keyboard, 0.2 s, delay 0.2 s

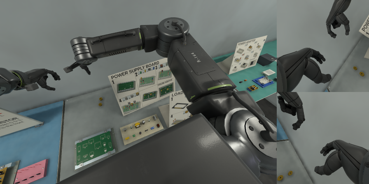R -276 337 374, -12 98 13, -68 -17 72, 41, tips 12 12 104, 19 66 105, 6 66 106, -9 34 56, -18 33 50. L -393 338 279, 0 98 18, 6 18 -98, 42, tips 12 -12 104, 20 -67 106, 5 -67 105, -8 -34 55, -18 -33 50. Base. Camera 1499, 0 82 57, 100 0 0

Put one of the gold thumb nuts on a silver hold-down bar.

R> x1 B -1 6 0.3
